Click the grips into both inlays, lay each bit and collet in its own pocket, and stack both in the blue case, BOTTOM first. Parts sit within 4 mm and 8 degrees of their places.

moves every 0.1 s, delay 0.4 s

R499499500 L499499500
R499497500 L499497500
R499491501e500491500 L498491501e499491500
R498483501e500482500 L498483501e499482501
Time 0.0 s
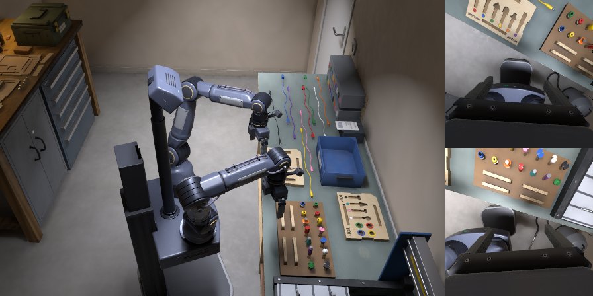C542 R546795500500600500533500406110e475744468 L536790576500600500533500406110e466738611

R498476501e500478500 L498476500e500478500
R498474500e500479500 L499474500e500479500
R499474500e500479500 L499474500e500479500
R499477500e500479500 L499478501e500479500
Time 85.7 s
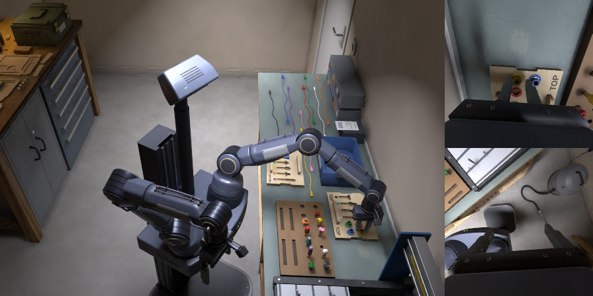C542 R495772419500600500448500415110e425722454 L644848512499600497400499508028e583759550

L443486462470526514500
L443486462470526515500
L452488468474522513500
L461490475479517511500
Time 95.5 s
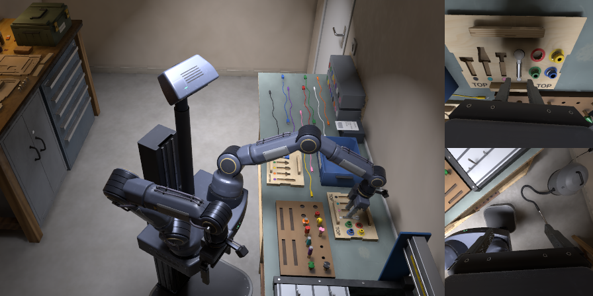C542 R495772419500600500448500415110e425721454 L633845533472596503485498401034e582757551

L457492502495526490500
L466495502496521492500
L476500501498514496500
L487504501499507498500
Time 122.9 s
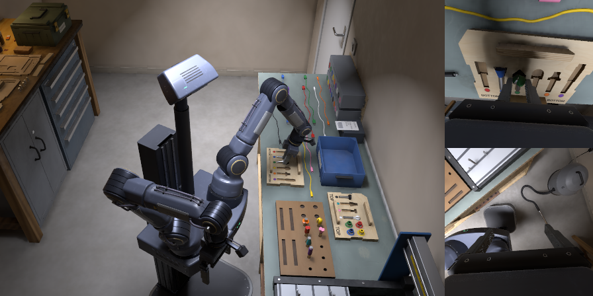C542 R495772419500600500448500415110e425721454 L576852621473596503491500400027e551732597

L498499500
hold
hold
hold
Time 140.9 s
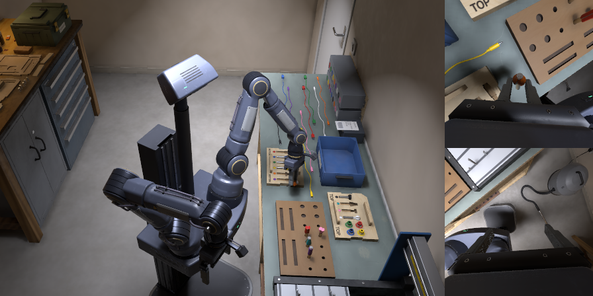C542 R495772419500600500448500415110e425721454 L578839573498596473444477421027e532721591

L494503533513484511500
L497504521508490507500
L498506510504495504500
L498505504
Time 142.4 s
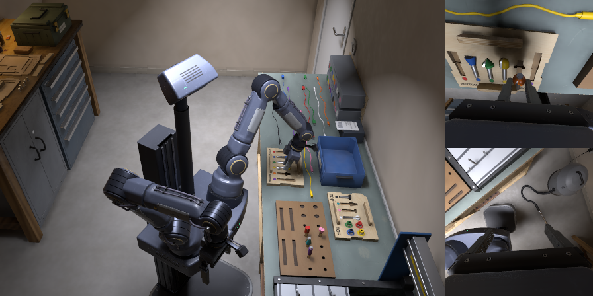C542 R495772419500600500448500415110e425721454 L574843601472596502491500400027e541725594

L499508500
L497505500
L495503501
L496503501
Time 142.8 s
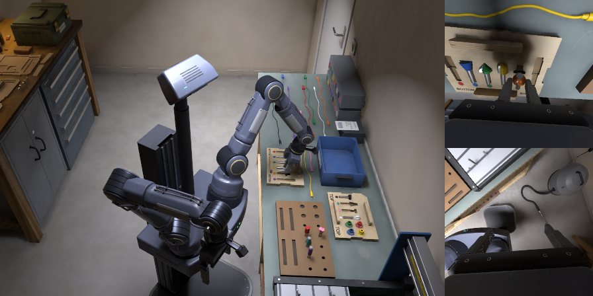C542 R495772419500600500448500415110e425721454 L574848601472596502491500400027e546728595

L499504500
L499505500
L499505500500501500510
L498502500500500500505
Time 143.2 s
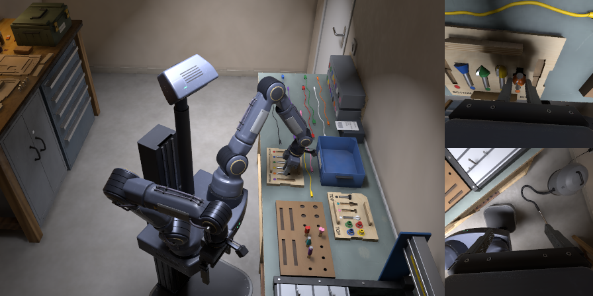C542 R495772419500600500448500415110e425721454 L573851601472596502491500400027e547729596

L498500500
L498499500500500500500
hold
hold
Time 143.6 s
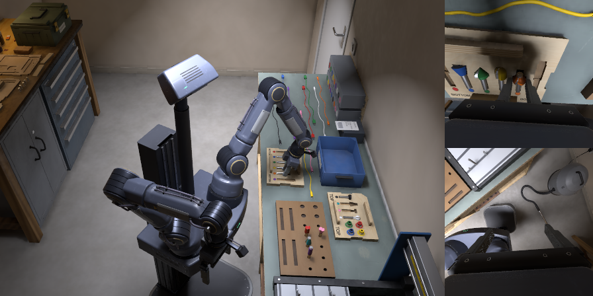C542 R495772419500600500448500415110e425721454 L574853601473596502491500400027e549730596

hold
hold
hold
L500496500
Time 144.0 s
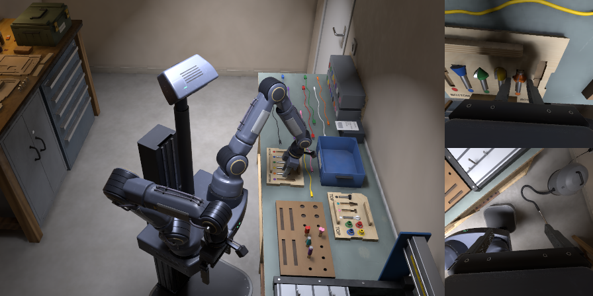C542 R495772419500600500448500415110e425721454 L573853601473596502491500400032e549730596

L500492499
L500486495498503499500
L500481488495506497500
L501483478491511495500
L504487467487516493500
L505491457483521490500
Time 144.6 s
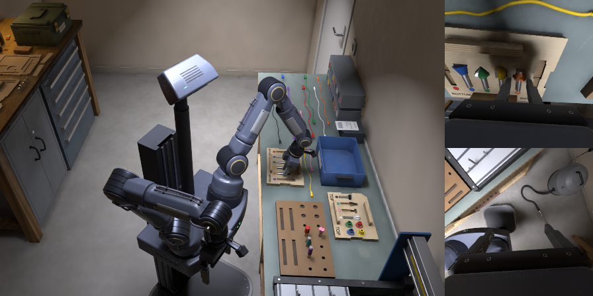C542 R495772419500600500448500415110e425721454 L574852601473596503491500400032e548729596

L506493449480525488500
L506494447479527488500
L507493446478527488500
L507493447477527488500
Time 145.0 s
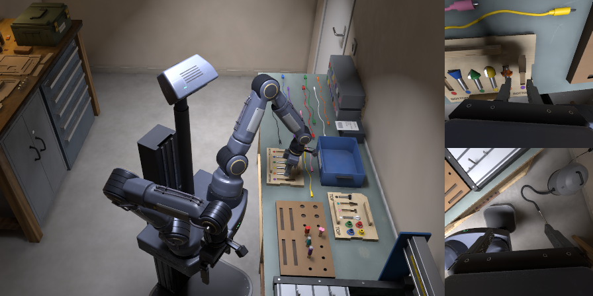C542 R495772419500600500448500415110e425721454 L575845592479598494475489404032e540725594

L507493446477527488500e511511513
L507493444477528487500
L507493441476529487500
L508493438474531486500
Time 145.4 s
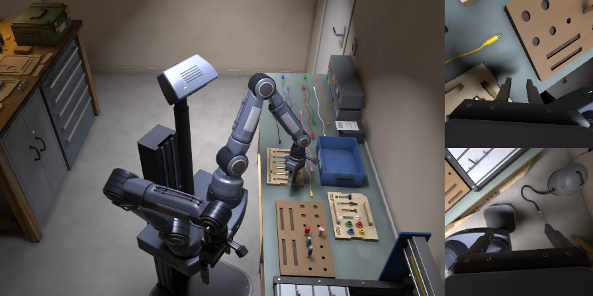C542 R495772419500600500448500415110e425721454 L578842569490595470437470429032e538724594

L508493438474531486500
L507493442476529487500
L506493446478527488500
L505494456481522490500
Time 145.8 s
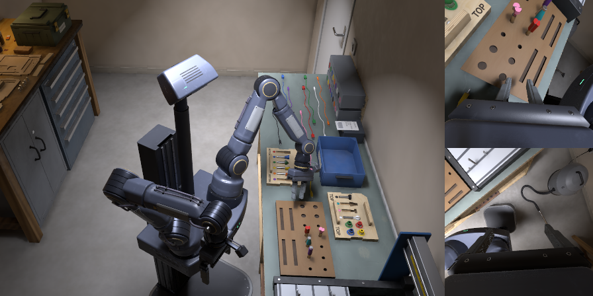C542 R495772419500600500448500415110e425721454 L581839544488582444409468473032e545730600

L503497467486516492500
L502501479491510495500
L500504490495505498500
L500504496498502499500
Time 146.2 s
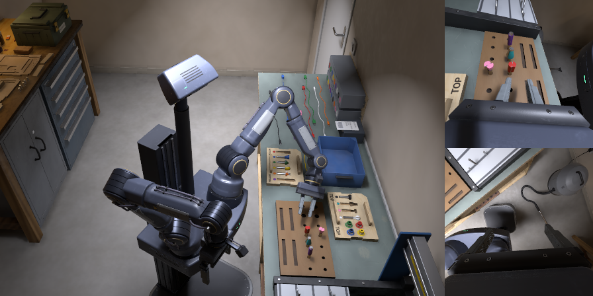C542 R495772419500600500448500415110e425721454 L585836519472562427404487525032e563747605

L499503499
hold
hold
hold
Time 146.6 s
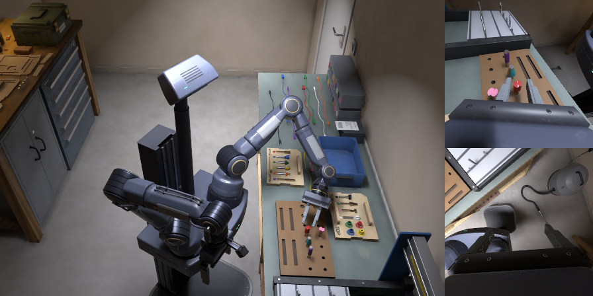C542 R495772419500600500448500415110e425722454 L586837508463553424410499543032e571758604

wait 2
L500505501
L500511501
L500515501
L500514500
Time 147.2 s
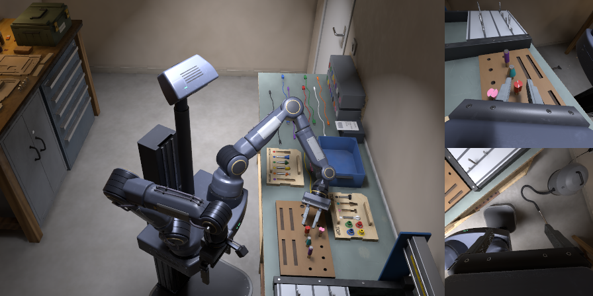C542 R495772419500600500448500415110e425722454 L586838508463553424410500543032e572759604

L499510500
L499505501500500500483
L499502501
hold
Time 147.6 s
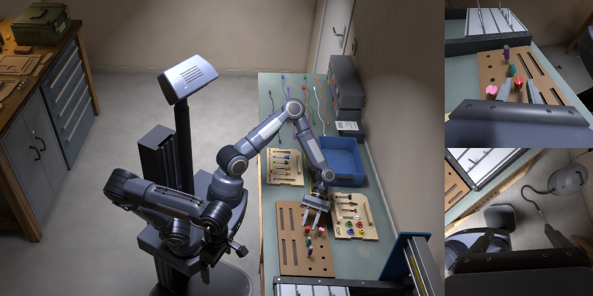C542 R495772419500600500448500415110e425721454 L586842508463553424410500543032e574762604

hold
hold
hold
hold
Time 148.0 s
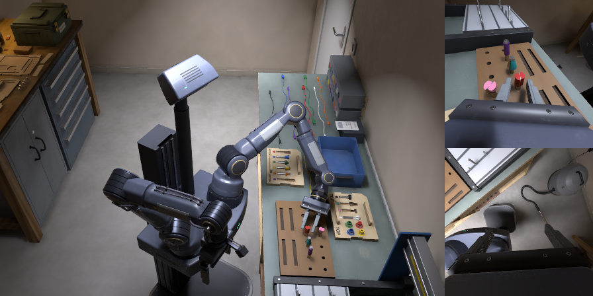C542 R495772419500600500448500415110e425722454 L586845508463553424410500543032e575765604

L499499500500500500494
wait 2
L499496500
L499491500
L499483501
L499477502
L499478506501498501500
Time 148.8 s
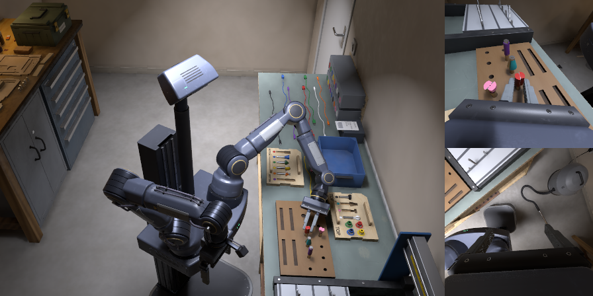C542 R495772419500600500448500415110e425722454 L586845508463553424410500543019e575764604

L499483513503495502500
L498490526507491504500
L497496539510486506500
L497500553514481508500
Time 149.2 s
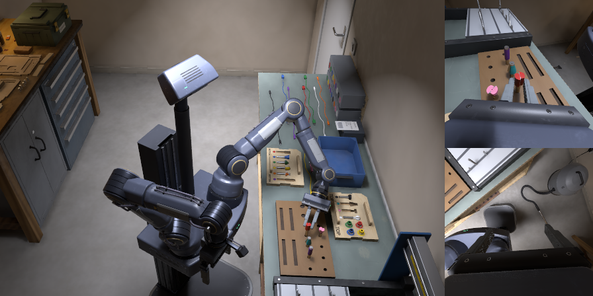C542 R495772419500600500448500415110e425721454 L586839509463553424410500543019e572760604

L497502564517478509500
L496503569518476510500
L496503570519475511500
L496502573520474511500
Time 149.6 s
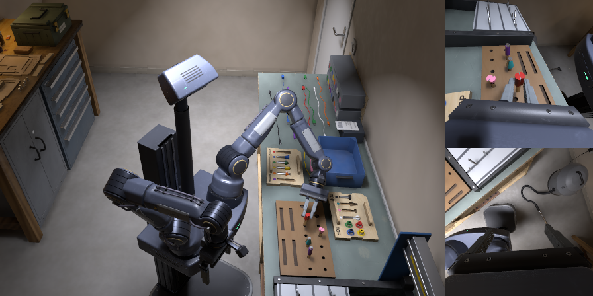C542 R495772419500600500448500415110e425722454 L586834519471559425405491530019e562749607

L496502572519475511500
L497503573519474511500
L497503573520474511500
L497503574520475512500
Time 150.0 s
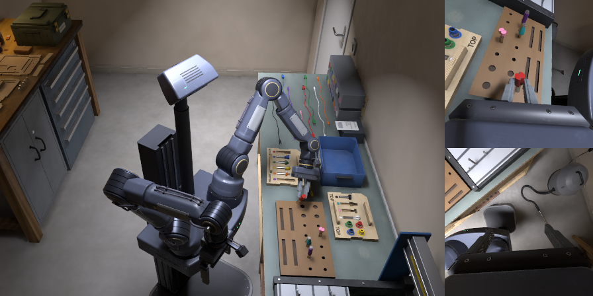C542 R495772419500600500448500415110e425721454 L584836549487575435404473489019e544733605

L497503576520474512500
L497504574520474511500
L497504574521474511500
L497503571520475511500
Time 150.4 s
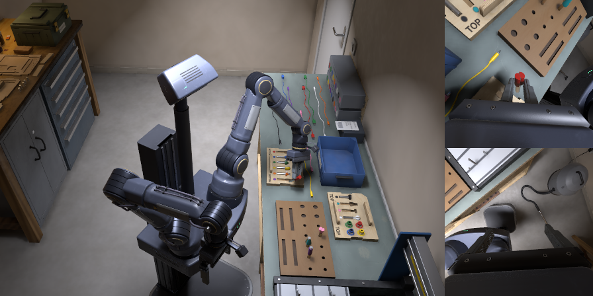C542 R495772419500600500448500415110e425721454 L583837580495589455423468445019e535725599

L498503567518476510500
L498503556515481509500
L499503541512486507500
L499505526508491504500
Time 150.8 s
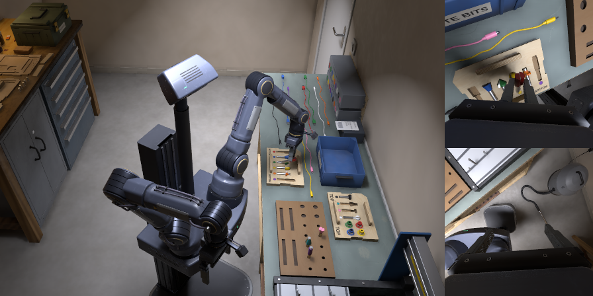C542 R495772419500600500448500415110e425721454 L581838613491598481457479412019e536726600

L499506513504495502500e505507507
L500505505
L500503501501500500500
hold
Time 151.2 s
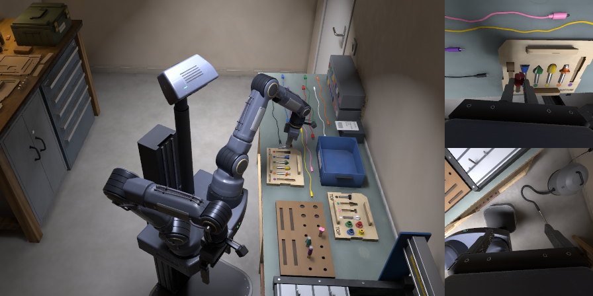C542 R495772419500600500448500415110e425721454 L580840637481598499487496401019e542731604

hold
hold
hold
hold
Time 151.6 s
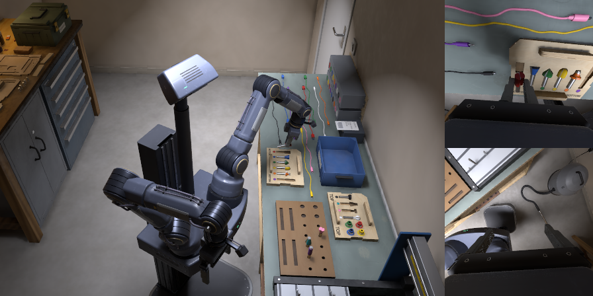C542 R495772419500600500448500415110e425721454 L580842641479598502491500400019e544733606

L499505500
L499510500500500501500
L499513500
L500513499
L499510499
L499507500
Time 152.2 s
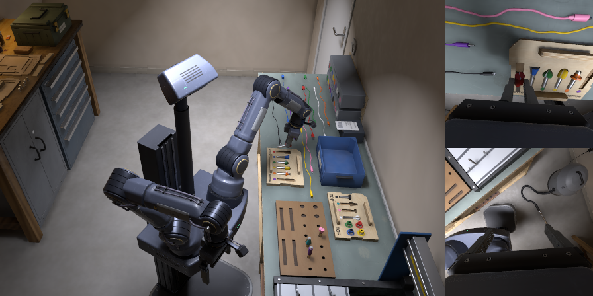C542 R495772419500600500448500415110e425721454 L580843641479598502491500400019e544734606

L497505500
L496504500
L497504500
L499506500
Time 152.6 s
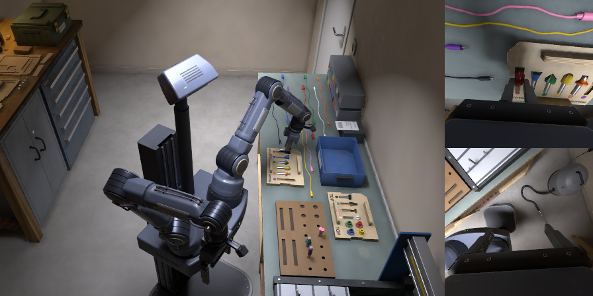C542 R495772419500600500448500415110e425721454 L580849641478598502491500400019e547736608

L499507500
L499506500500500500510
L499503500500500500505
hold
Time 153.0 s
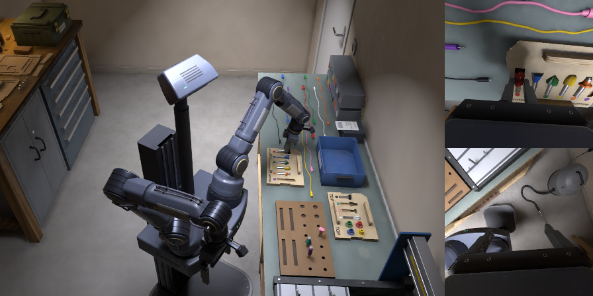C542 R495772419500600500448500415110e425721454 L580851641479598502491500400019e547737609

hold
hold
hold
hold
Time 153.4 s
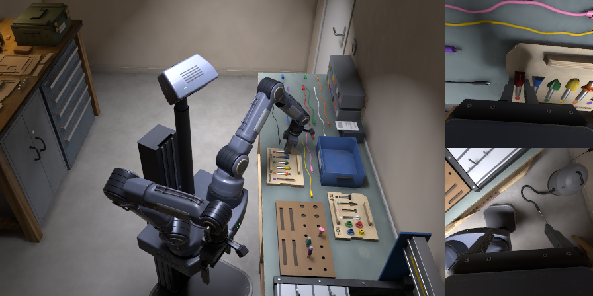C542 R495772419500600500448500415110e425721454 L580854641478598502491500400027e549739609

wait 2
L499496500
L499492500
L499486499
L499482498500500500508
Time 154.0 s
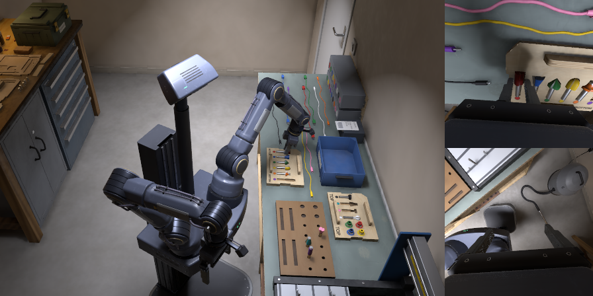C542 R495772419500600500448500415110e425721454 L580854641478598502491500400024e549739609

L500485493499502499500
L502490486497504497500
L503494474494507495500
L505496462492511494500
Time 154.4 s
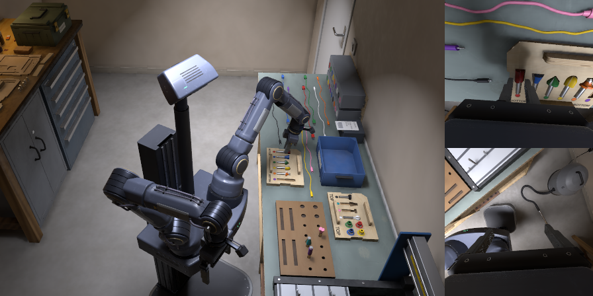C542 R495772419500600500448500415110e425721454 L580850641479598502491500400024e547737608

L508496447490516491500
L509495435487519489500
L509495431486520488500
L510495427485521487500
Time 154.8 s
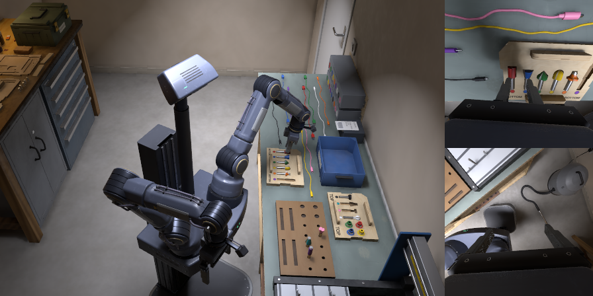C542 R495772419500600500448500415110e425721454 L581846634483598499485496401032e544733605

L510495429485520487500
L511494430485521488500
L511494429485521488500e503504506
L511495427484521487500
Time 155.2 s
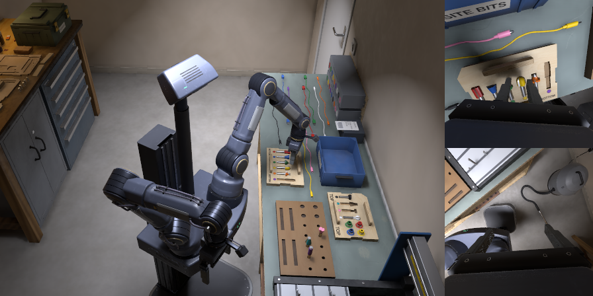C542 R495772419500600500448500415110e425721454 L585844608496599484457484411032e538727601

L510495427484521487500
L511495428485521487500
L511495427485521487500
L511494429485521488500
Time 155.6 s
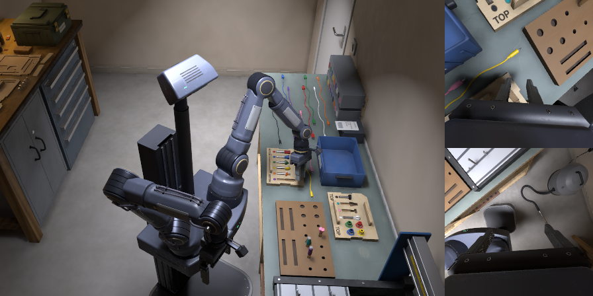C542 R495772419500600500448500415110e425721454 L590842577505593463429477434032e538727600

L511494430485521488500
L510495433485519488500
L508496443488516490500
L507497454490513492500
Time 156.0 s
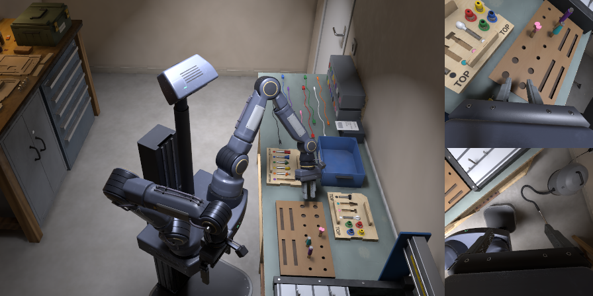C542 R495772419500600500448500415110e425721454 L595840545506581442408482465032e546734605

L505500468493509494500
L503504481496505496500
L501508492498502498500
L499510499
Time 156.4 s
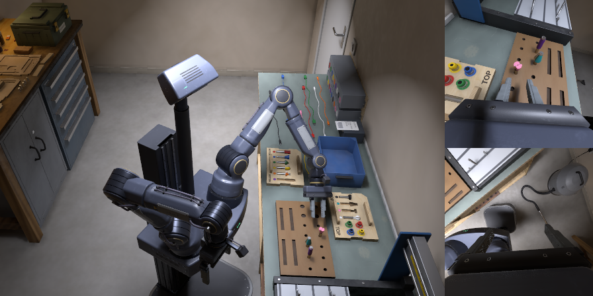C542 R495772419500600500448500415110e425721454 L599838517499567426400494495032e562748608

L499508501
L499505501
hold
hold
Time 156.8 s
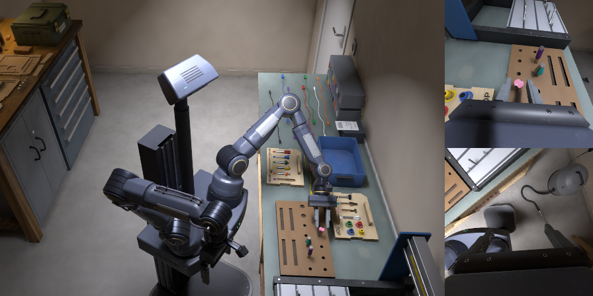C542 R495772419500600500448500415110e425721454 L601840507496562422400500505032e569757606

L499499500
hold
hold
L499505500
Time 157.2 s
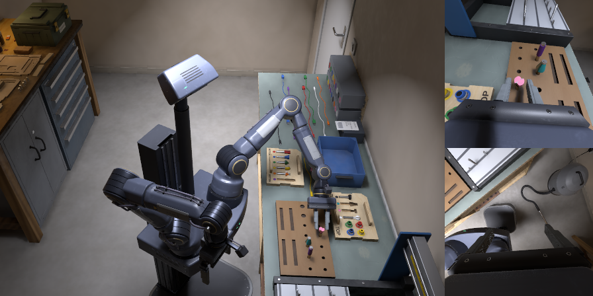C542 R495772419500600500448500415110e425721454 L601842508496562421400500505032e570759607

L499511500500501500500
L499515501
L499515501
L499511501
L499506500500500499476
hold
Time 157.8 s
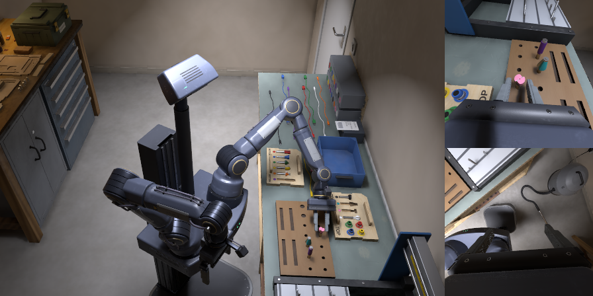C542 R495772419500600500448500415110e425721454 L601846507495562421400500506032e571761607

hold
hold
hold
hold
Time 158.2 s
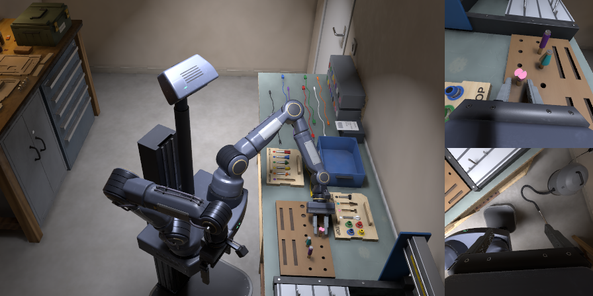C542 R495772419500600500448500415110e425721454 L601850508496562421400500506032e573765607

hold
L499500501500500500497
hold
hold
L499496500
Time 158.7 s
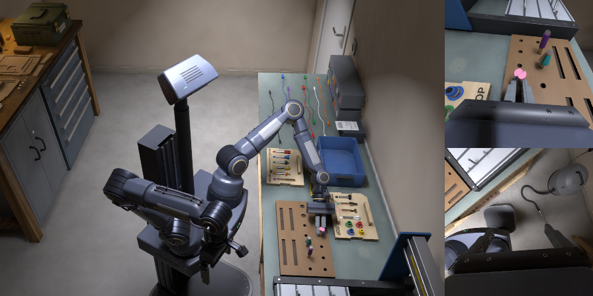C542 R495772419500600500448500415110e425721454 L601850508496562421400500506011e573765607

L499492500
L499485500
L500482501
L502485503501498502500
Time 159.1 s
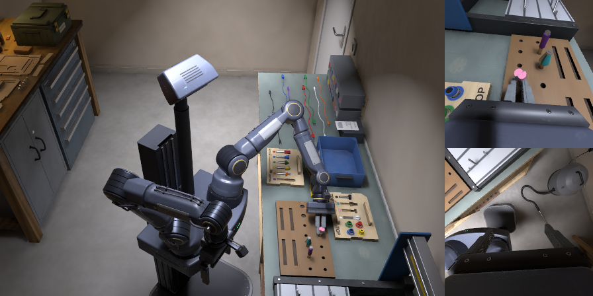C542 R495772419500600500448500415110e425721454 L601850508496562421400500506011e573765607

L504490505503495504500
L509494508507490506500
L512496512511486509500
L516496516514482512500
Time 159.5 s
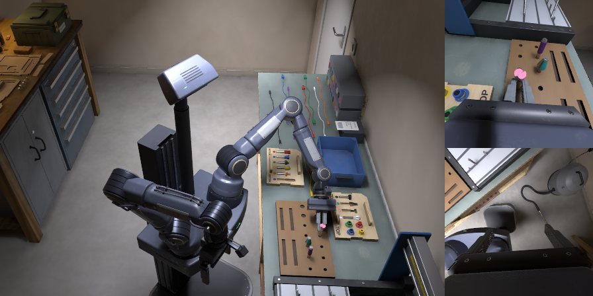C542 R495772419500600500448500415110e425721454 L601844508496562422400500505011e571761607

L519495519515480513500
L521494520516479514500
L521494521517478514500
L521495520517478514500
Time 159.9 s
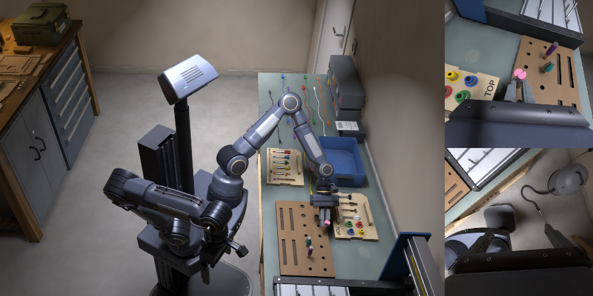C542 R495772419500600500448500415110e425721454 L606842512500571430401488488011e568751601

L521495520517477515500
L523495522519475516500
L524495524520474517500
L526494525520473518500
